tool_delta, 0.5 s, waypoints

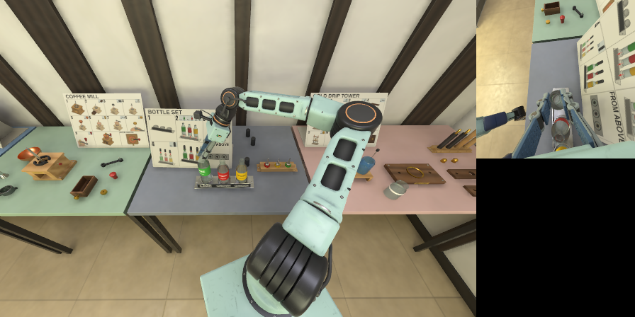R -150 535 505, -48 87 -10, -21 0 98, 24. Base. Camera 729, 0 74 67, 100 0 0

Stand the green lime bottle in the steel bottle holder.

R494501511519500466488 B500500500
